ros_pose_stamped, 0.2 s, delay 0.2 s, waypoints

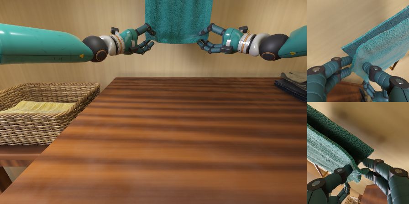R 799 -191 962, 74 66 12, 46 -38 -80, 18, tips 0 -18 146, 12 17 147, -12 17 147. L 793 11 962, 72 -67 14, -47 -34 82, 19, tips 0 17 146, 12 -18 146, -12 -19 146. Base. Head 0 24. Camera 190 0 957, 91 0 -41, 0 -100 0
right_pose: {position: {x: 0.7987, y: -0.1907, z: 0.9619}, orientation: {x: -0.661, y: 0.070, z: -0.501, w: 0.555}}
right_gripper: {position: 0.0175}
right_thumb: {thumb_x: 0.0000, thumb_y: -0.0176, thumb_z: 0.1456}
right_index: {index_x: 0.0115, index_y: 0.0169, index_z: 0.1467}
right_middle: {middle_x: -0.0115, middle_y: 0.0170, middle_z: 0.1468}
left_pose: {position: {x: 0.7933, y: 0.0113, z: 0.9619}, orientation: {x: 0.652, y: 0.072, z: 0.493, w: 0.571}}
left_gripper: {position: 0.0186}
left_thumb: {thumb_x: 0.0000, thumb_y: 0.0171, thumb_z: 0.1456}
left_index: {index_x: 0.0115, index_y: -0.0180, index_z: 0.1464}
left_middle: {middle_x: -0.0115, middle_y: -0.0193, middle_z: 0.1461}
base: {forward: 0.0000, left: 0.0000, turn_left: 0.000}
head: {pan: 0.002, tilt: 0.419}

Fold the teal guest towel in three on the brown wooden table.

right_pose: {position: {x: 0.7945, y: -0.1907, z: 0.9631}, orientation: {x: -0.662, y: 0.069, z: -0.498, w: 0.556}}
right_gripper: {position: 0.0025}
right_thumb: {thumb_x: 0.0000, thumb_y: -0.0098, thumb_z: 0.1457}
right_index: {index_x: 0.0115, index_y: 0.0092, index_z: 0.1467}
right_middle: {middle_x: -0.0115, middle_y: 0.0082, middle_z: 0.1469}
left_pose: {position: {x: 0.7897, y: 0.0111, z: 0.9629}, orientation: {x: 0.655, y: 0.072, z: 0.494, w: 0.567}}
left_gripper: {position: 0.0050}
left_thumb: {thumb_x: 0.0000, thumb_y: 0.0092, thumb_z: 0.1456}
left_index: {index_x: 0.0115, index_y: -0.0107, index_z: 0.1464}
left_middle: {middle_x: -0.0115, middle_y: -0.0130, middle_z: 0.1462}
base: {forward: 0.0000, left: -0.0003, turn_left: 0.000}
